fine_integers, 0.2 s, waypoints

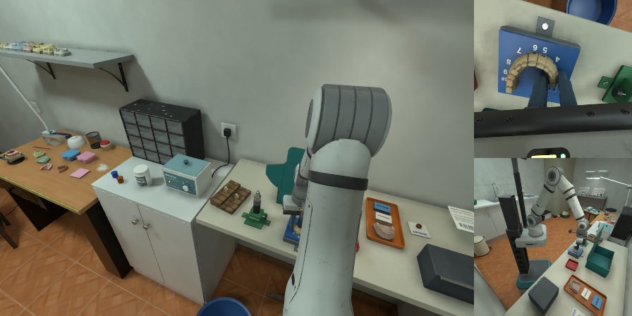R 443 -239 48, 1 1 -100, 39 92 1, 14. Base. Camera 7 123 693, 79 -26 -56, -31 -95 0
44263,-23933,4820,6238,30722,135,1444,0,0,0

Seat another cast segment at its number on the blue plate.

44272,-23935,4600,6237,30728,151,2478,1,-1,0
